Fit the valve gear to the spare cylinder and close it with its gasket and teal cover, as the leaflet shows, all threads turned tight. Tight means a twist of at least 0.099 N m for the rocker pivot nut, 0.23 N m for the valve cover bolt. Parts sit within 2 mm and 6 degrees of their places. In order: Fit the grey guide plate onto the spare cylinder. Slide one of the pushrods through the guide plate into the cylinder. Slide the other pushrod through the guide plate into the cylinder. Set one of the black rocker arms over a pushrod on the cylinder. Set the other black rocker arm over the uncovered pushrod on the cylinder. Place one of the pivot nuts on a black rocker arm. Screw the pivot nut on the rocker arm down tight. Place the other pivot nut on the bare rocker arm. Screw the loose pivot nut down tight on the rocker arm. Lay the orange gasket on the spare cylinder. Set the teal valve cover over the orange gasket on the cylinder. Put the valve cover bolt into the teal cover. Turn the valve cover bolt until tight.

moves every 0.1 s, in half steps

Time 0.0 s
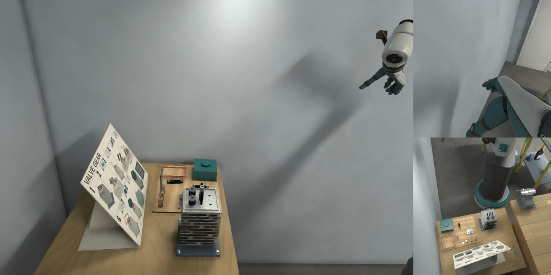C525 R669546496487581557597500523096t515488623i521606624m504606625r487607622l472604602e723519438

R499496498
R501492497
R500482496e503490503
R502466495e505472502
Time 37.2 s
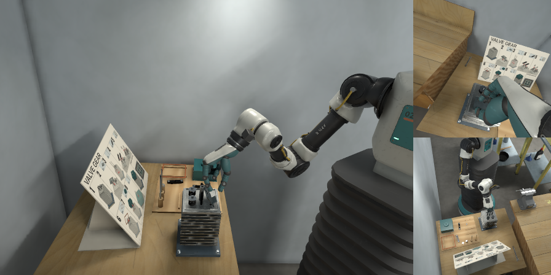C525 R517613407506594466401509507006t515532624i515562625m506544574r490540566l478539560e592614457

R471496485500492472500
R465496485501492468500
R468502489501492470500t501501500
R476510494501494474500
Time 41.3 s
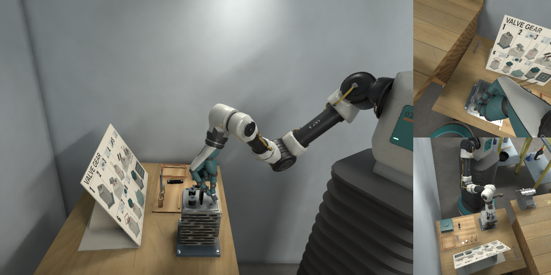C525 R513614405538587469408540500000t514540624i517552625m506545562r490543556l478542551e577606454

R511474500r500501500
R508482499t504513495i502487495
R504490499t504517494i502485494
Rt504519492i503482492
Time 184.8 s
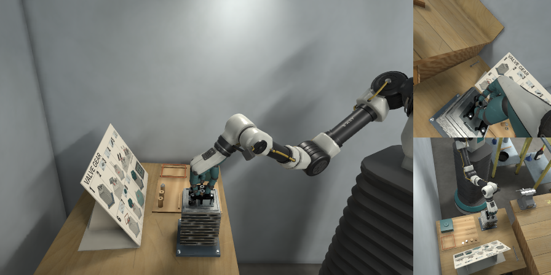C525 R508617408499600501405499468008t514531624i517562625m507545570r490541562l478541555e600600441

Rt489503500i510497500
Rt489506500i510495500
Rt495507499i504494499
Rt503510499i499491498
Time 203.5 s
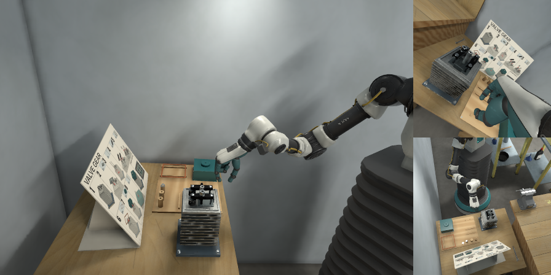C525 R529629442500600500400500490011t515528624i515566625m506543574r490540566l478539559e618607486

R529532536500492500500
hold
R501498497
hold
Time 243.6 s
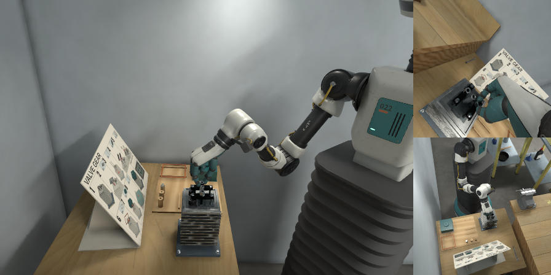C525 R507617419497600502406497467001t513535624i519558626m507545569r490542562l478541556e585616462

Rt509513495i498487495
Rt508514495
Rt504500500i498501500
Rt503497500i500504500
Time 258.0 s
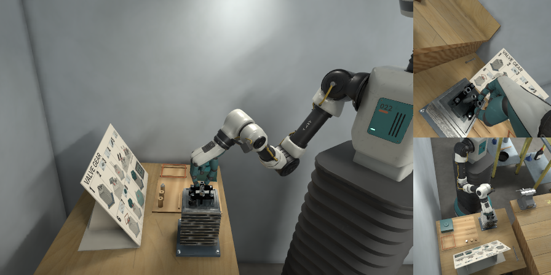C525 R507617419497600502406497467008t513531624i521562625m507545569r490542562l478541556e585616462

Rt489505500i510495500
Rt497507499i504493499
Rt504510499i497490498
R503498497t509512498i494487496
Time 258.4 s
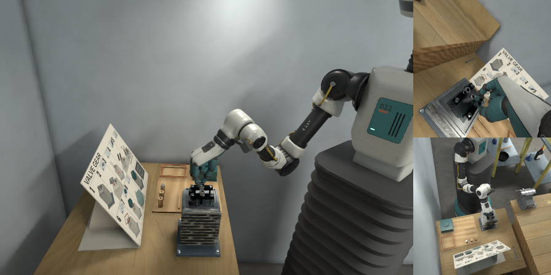C525 R507617419497600502406497467000t508539624i527555625m507545569r490542562l478541556e585616463

Rt510508499
Ri495491496
Rt510507498
Rt510508497i495490496
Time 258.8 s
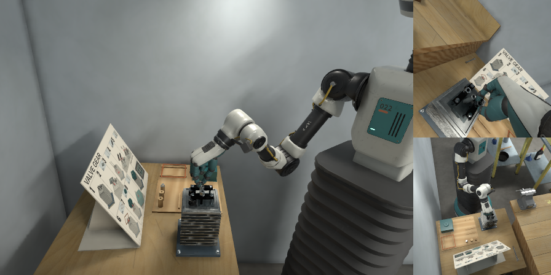C525 R507617419497600502406497467000t509538624i524556625m507545569r490542562l478541556e585616462

Rt510509496
Rt511510496i496489495
Rt510512496i496488495
hold
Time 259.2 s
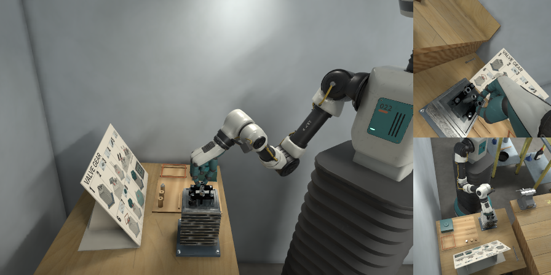C525 R507617419497600502406497467001t514535624i519558625m507545569r490542562l478541556e585616462

Rt508513495
Rt505500500i498500500
Rt505497500i498503500
Rt504496500i499504500
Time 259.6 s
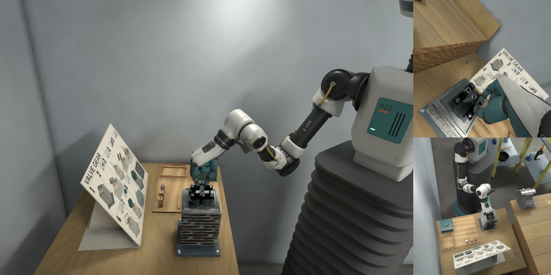C525 R507617419497600502406497467005t519532624i516560626m507545570r490542562l478541556e585616462

Rt500497499i501503499
Rt493499499i506501499
Rt487502500i510498500
Rt487505500i511496500
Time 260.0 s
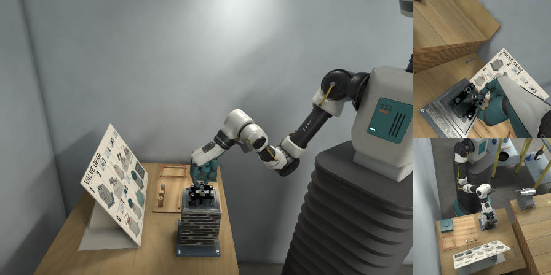C525 R507617419497600502406497467006t510532624i524561625m507545569r490542562l478541556e585616462

Rt493506500i506494500
Rt502509499i500491498
Rt508512498i495487496
Rt509512498i494487496
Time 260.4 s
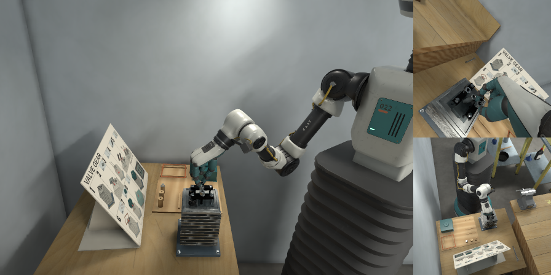C525 R507617419497600502406497467000t508539624i527555625m507545569r490542562l478541556e585616462

Rt510507499i495491497
Ri495491497
Rt510507498
Ri496490496
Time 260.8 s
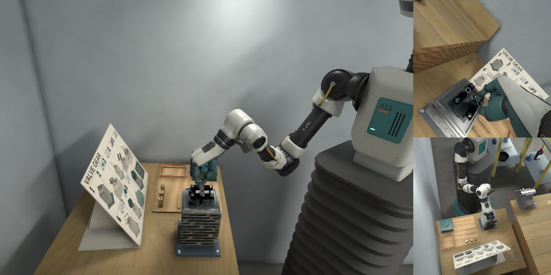C525 R507617419497600502406497467000t510537624i524556626m507545569r490542562l478541556e585616462

Rt509509497
Rt509510496i496489495
Rt509510496
Rt509511496i497489495
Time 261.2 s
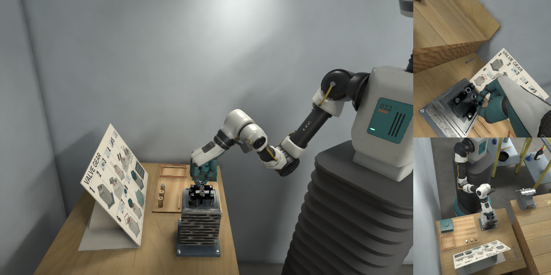C525 R507617419497600502406497467000t512536624i521557626m507545569r490542562l478541556e585616462

hold
Rt501498500i500502500
Rt500495500i501504500
Ri502504500
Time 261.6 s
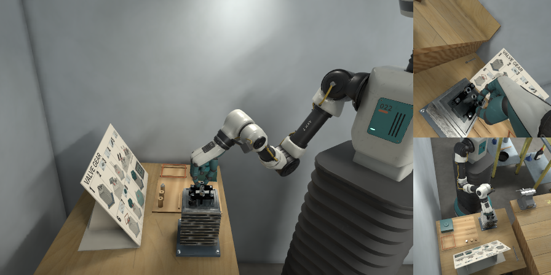C525 R507617419497600502406497467005t513532624i521561625m507545569r490542562l478541556e585616462

Rt497498500i503501500
Rt494502500i505498500
Rt493504500i506496500
Rt495505500i504496500
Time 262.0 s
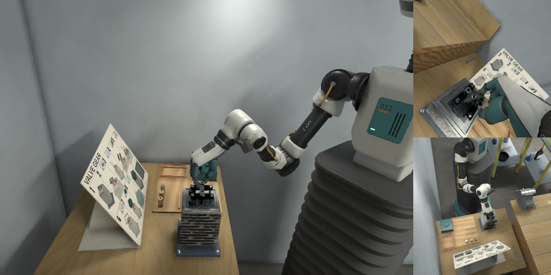C525 R507617419497600502406497467003t506534624i527559626m507545569r490542562l478541556e585616462

Rt501507500i500494499
Rt507510499i496490497
Rt510512497i494487495
Rt511508498i495490496
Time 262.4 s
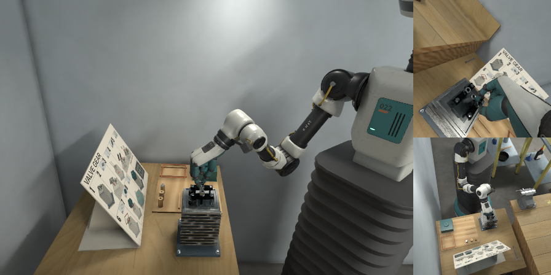C525 R507617419497600502406497467000t508538624i526556625m507545569r490542562l478541556e585616462

hold
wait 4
Ri496490496
hold
hold
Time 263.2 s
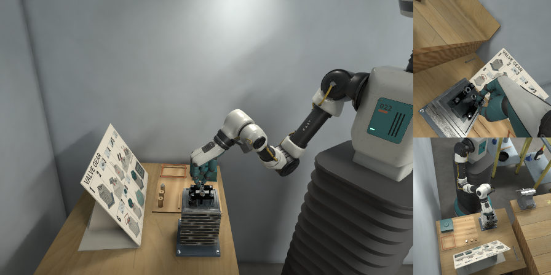C525 R507617419497600502406497467000t509537624i523557625m507545569r490542562l478541556e585616462

Rt507510497i498489496
Rt503504499i501495498
Rt498498500i503501500
Rt499496500i503503500
Rt501495500i499504500
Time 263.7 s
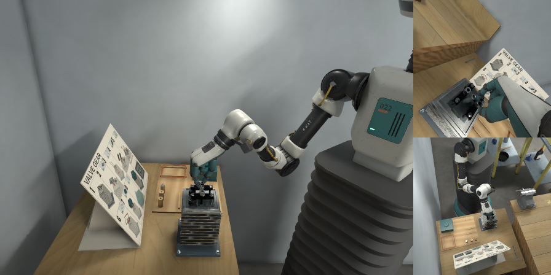C525 R507617419497600502406497467001t507536624i526558625m507545569r490542562l478541556e585616462

Rt506495500i495504500
Rt509496500i492504500
Rt508497500i492502500
Rt498501500i501500500m500500501r500500501l500500501
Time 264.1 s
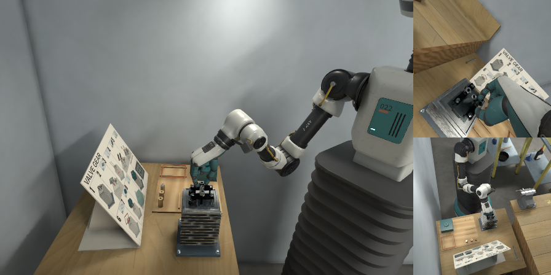C525 R507617419497600502406497467008t515530624i519563625m507545569r490542562l478541556e585616462

Rt499500500i499500500m500499504r500500502l500500502
Rt500500501i497501500m500499505
R502498499502498499500t502499500i495501500r500500502
R502498499502488499500l500499501
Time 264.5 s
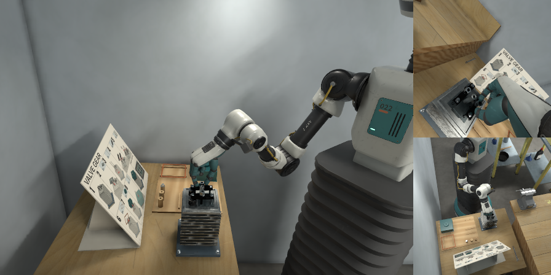C525 R507617419497600502406498467008t514530625i516564626m507543574r490542564l478541558e585616462

R501496497499476498500i499500500r500499501
R501496497499472496500r500499501
R502496499499470496500l501499501
R504496499499470498500r500499501
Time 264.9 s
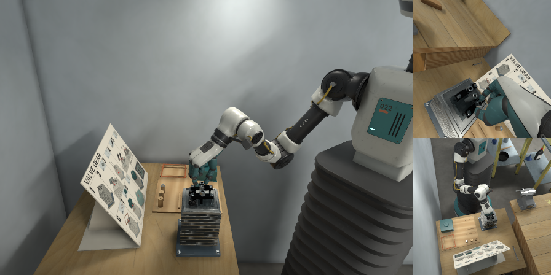C525 R507617419499600501414500449008t515530624i515564626m507544575r490541565l478539559e581613472

R503496497497472499500
R503496497497482499500
hold
hold
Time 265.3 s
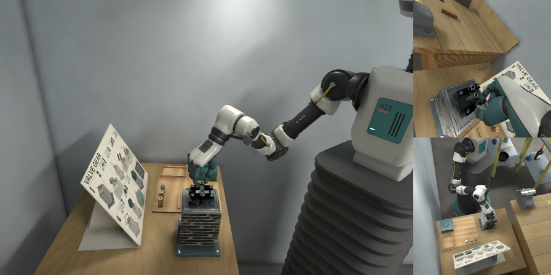C525 R507617419499600500422500438008t515530624i515564626m507544575r490540566l479539560e578610479

Rt500504500i500495500
hold
Ri501494500
Rt500503500i500499499
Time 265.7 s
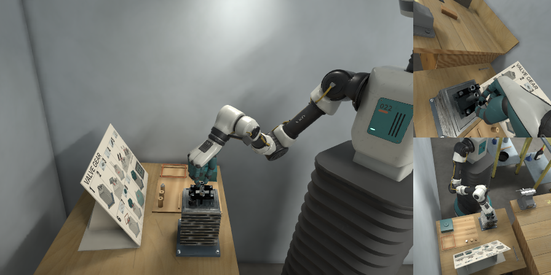C525 R507617419499600500422499438003t515533624i516560626m507544575r490540566l479539560e578610479

Rt501500500i500497499
Rt502513496i503484495m500500498r500500499l500500499
Rt503525489i505472487m500500497r500500497l501500497
Rt504533484i507465481m500500497
Rm500500497r500500497l501501497
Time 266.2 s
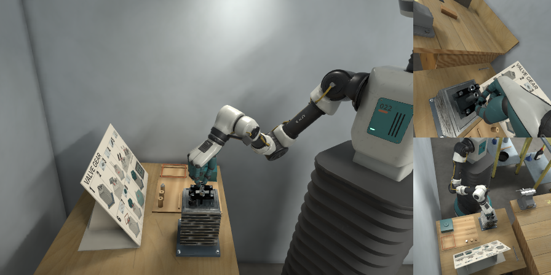C525 R507617419499600500421500438000t515535624i517558625m507544572r490540563l479539557e578610479

Rt504533484i506466481m500500497r500500497l501500497
Rm500500497l500500498
Rm500500497r500500497l500500498
hold
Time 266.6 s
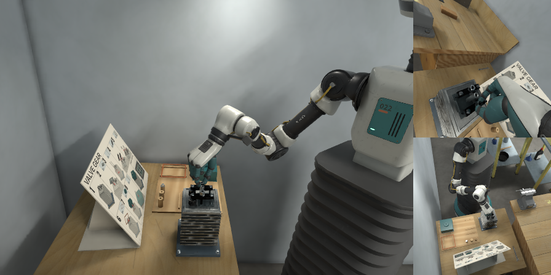C525 R507617419499600500421499438000t515536624i516558625m507544568r490540560l479539554e578610479

R502498499502502499500m500500497r500501497l500501498
R502498499502514499500
R502498499500526500500m500500497r500501498l500501498
R504498499500532500500
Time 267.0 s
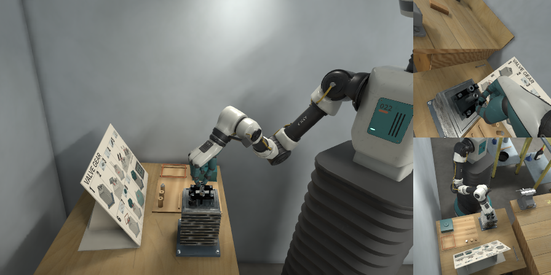C525 R507617419500600500414500448000t514536624i516558625m507544565r490541557l478540552e579612474

R502498499500532500500
R502498499500532500500m500501498r500501499l500501499
R502496499502534499500
R502496499502534499500t509533483r499502499
